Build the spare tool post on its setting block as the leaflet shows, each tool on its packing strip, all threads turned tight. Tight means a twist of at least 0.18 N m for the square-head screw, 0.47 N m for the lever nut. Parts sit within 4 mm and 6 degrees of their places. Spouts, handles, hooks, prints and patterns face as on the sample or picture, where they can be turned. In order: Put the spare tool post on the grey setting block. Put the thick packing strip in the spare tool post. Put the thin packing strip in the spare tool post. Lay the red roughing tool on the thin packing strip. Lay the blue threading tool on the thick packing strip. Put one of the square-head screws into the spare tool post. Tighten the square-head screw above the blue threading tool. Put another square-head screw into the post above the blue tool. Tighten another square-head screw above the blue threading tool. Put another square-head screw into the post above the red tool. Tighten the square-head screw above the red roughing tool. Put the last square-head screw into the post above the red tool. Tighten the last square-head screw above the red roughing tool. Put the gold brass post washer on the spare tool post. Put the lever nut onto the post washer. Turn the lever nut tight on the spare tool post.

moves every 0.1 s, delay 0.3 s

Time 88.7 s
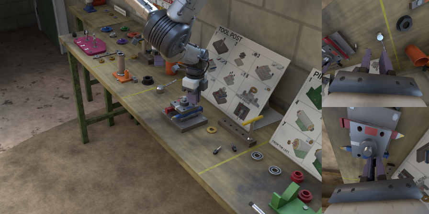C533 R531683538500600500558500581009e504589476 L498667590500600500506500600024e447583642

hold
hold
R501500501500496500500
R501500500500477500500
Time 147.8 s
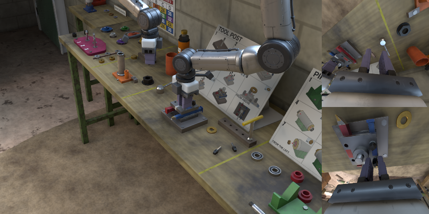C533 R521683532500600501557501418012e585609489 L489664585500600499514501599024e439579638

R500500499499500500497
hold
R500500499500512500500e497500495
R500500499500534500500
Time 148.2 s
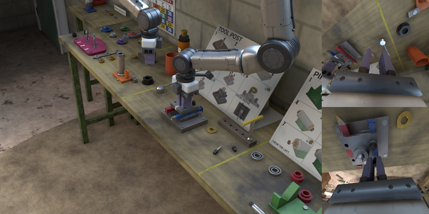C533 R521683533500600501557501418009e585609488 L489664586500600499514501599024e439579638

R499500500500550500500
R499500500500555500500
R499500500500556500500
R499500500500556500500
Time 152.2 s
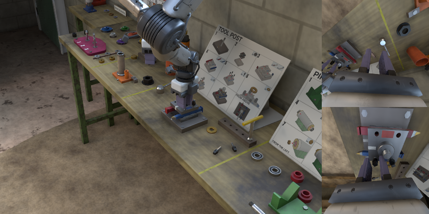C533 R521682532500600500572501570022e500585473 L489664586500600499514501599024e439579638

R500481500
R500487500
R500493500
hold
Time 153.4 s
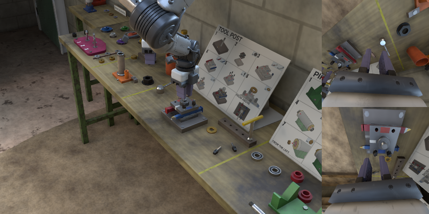C533 R521672532500600500572501570022e496580470 L489664585500600499514501599024e439579638

hold
R505501497
R511503493501501499500
R520506486501503499500e511505487
R528508479501504499500e515507483
R535510475501505499500e518508481
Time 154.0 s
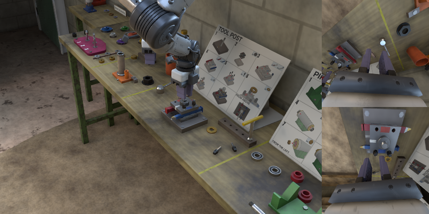C533 R522672532500600500572501570022e496580470 L489664586500600499514501599024e439579638

R538512472501505498500e521508481
R540514472502505498500e523508481
R540515471502506498500e524508482
R538518472501506498500e524509485
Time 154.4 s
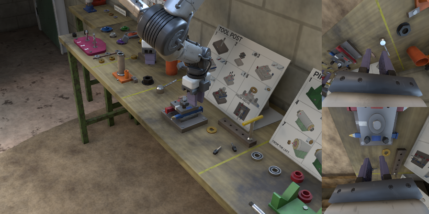C533 R533676523501600501575498566022e502583463 L489664585500600499514501599024e439579638

R536521474501505498500
R531523478501505498500
R525523482501505499500
R516519488501503499500
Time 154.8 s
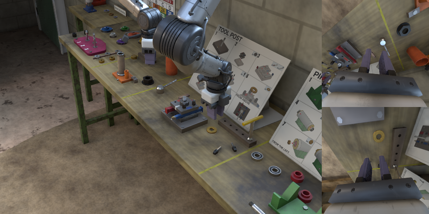C533 R550682511504600503580495559022e512586455 L489664585500600499514501599024e439579638

R509513493
R503506498500501500500
hold
hold
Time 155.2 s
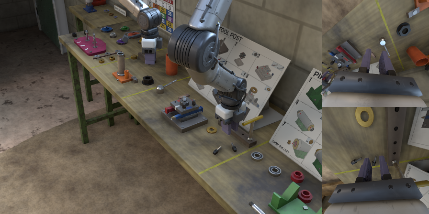C533 R561692503507600505584492554022e520590454 L489664586500600499514501599024e439579638

R499500500
hold
hold
R500500500500500500497
hold
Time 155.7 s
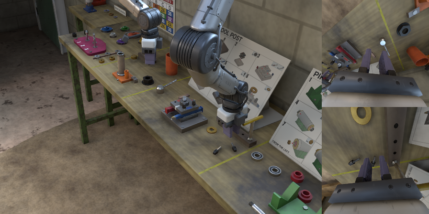C533 R561693502507600505584492553022e521591454 L489664585500600499514501599024e439579638

R500502500
R500506500
R500512499
R499517499
R500519499e509508507
R500518500e509508506
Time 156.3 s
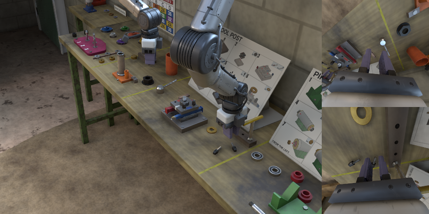C533 R561695502507600505584492553019e522592455 L489664585500600499514501599024e439579638

R500514499
R499509500
R500504500
hold
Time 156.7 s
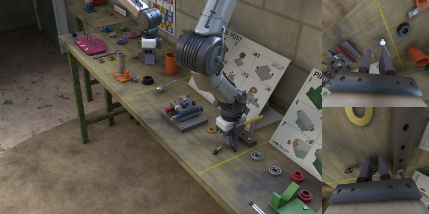C533 R561703502507600505584492553019e525595458 L489664585500600499514501599024e439579638

hold
R500500500500500500481
hold
hold
hold
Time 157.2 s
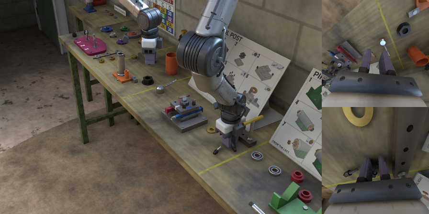C533 R561705502507600505584492553019e526596459 L489664585500600499514501599024e439579638

hold
hold
hold
hold
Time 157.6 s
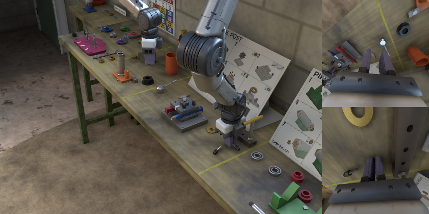C533 R561705502507600505584492553006e526596459 L489664585500600499514501599024e439579638

R500497500
R500492500
R499483500
R498474500
R494465501
R490460503e482480485
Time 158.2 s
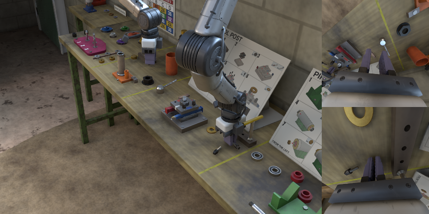C533 R561702502507600505584492553006e525595458 L489664586500600499514501599024e439579638

R485460505500499499500e479479488
R481464506500498498500e476479493
R478472508499495496500e476481497
R478479508498492494500e478483500
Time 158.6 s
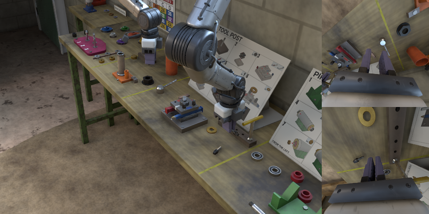C533 R558687503507600505584492553006e518589453 L489664586500600499514501599024e439579638

R482487507498488492500e481486502
R485492506498486490500e484487503
R487494505498485489500
R488495505498485489500
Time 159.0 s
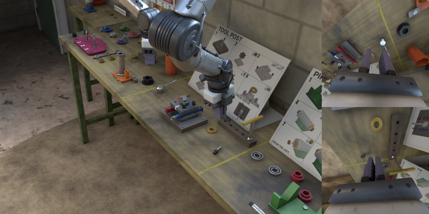C533 R549675506513599504578487561006e509580451 L489664585500600499514501599024e439579638

R488497505498486489500
R489497505498486489500 L500499499
R488497505498485489500 L502496498499502500500
R488498505498485489500e490493505 L504492495498504501500e505502504
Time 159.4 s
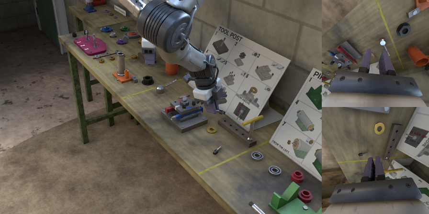C533 R544673508528596505560478577006e502575452 L489664585500600499514501599024e439579638

R488498506498485490500 L509487489496507503500e509506503
R488498506497485490500 L514483481494509504500e512511500
R488499505497485489500 L519484474492512505500
R487499506498485489500 L521486471491514505500
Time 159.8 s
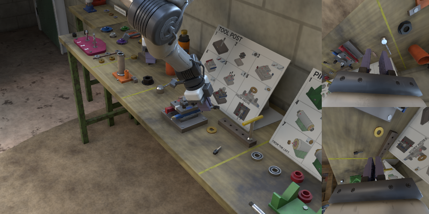C533 R539672511542590510538473589006e497571455 L490661584499600498519503598024e439580638

R488499506498485489500 L524488469491514505500
R488499507498485489500 L525490467491514506500
R489500507498485489500 L526493467492514506500
R488500506498485489500 L526494467491514506500
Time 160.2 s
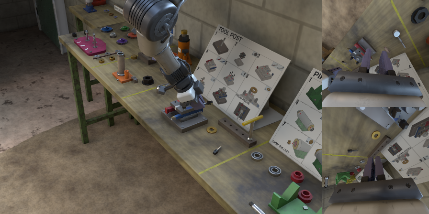C533 R533672514552584517513473595006e494569457 L498654573490599487536516592024e446586636

R488500506498485489500 L525494467491513506500
R488500507498486489500 L525495468491513505500
R488500508497486489500 L525496468491514505500
R487499508497485490500 L525497468491514506500
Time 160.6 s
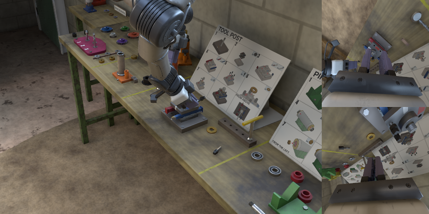C533 R528671516561575527487476596006e498572454 L509651558478595478552531580024e460599628

R488498508498485490500 L526497468492514506500
R490498508498485490500 L525497468492513505500
R492497508498486490500 L521500470492512505500
R494496508498488491500 L516504473493511505500
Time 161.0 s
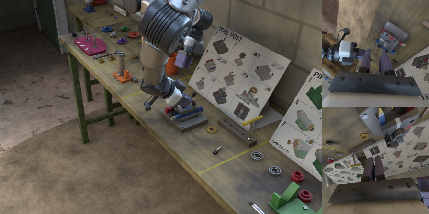C533 R523671520565566538463484591006e502576453 L520650544464589472563545563024e476607617

R496496506499492494500 L508509479495508503500
R498497503499495496500 L501512485497504501500
R498499502 L495512491
R499500501500499500500 L495509495499500500500
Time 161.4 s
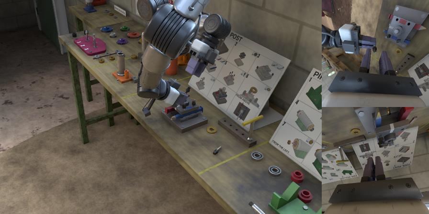C533 R520669523565558549444494582006e506579453 L528651531452583470570556545024e494611604

hold
R501500500500500500500 L500501500
hold
hold
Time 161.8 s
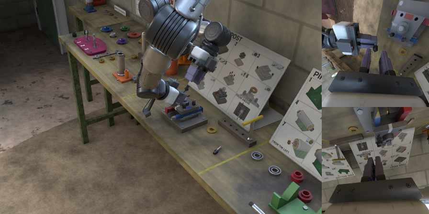C533 R519669524565557550441495581006e506579452 L526655528451582469570557543024e493612602

L500501500501499501500
L499501500502497501500
L499502499504493502500
L498502499506490503500
L498503499507488505500
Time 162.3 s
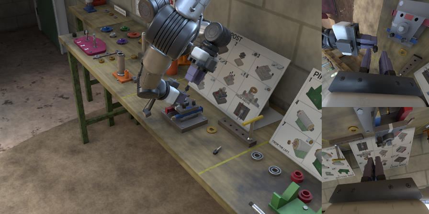C533 R519669524565557550442495581006e506579452 L527655528451582469569558544024e493612602

L498504499508487505500
L498504499508486505500
L497503498508486505500
L498504498508486505500
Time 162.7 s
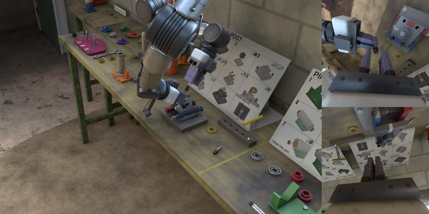C533 R519669524565557550442495581006e506579452 L526657528452582470556556562024e490612599

L498504498508486505500
L497504499508486505500
L497504499508486505500
L498504499508488504500
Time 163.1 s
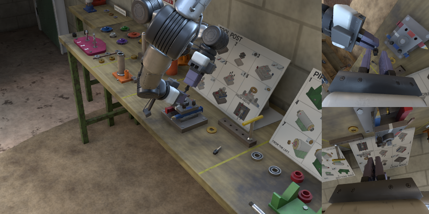C533 R519669524565557550442495581006e506579452 L525658527452582469539552576024e487612597

L498503499507490504500
L499502499505492503500
L499501499502495502500
L500500500501498500500
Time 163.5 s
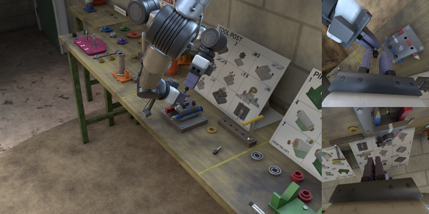C533 R519669524565557550442495581006e506579452 L524660527452583470518543589024e483611592

L500500500
L500500500500500500500
L500500500500500500476
hold
